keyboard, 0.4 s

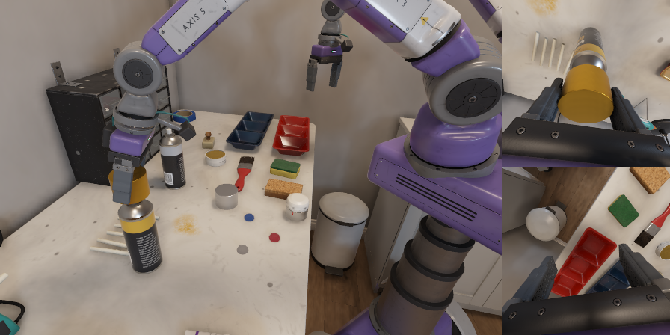R 242 237 949, 0 100 0, -84 0 -54, 94. L -225 311 452, -26 97 -1, 5 0 -100, 68. Camera 1267, 2 51 86, 100 -3 0

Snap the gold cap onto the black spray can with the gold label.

L> f25 x10
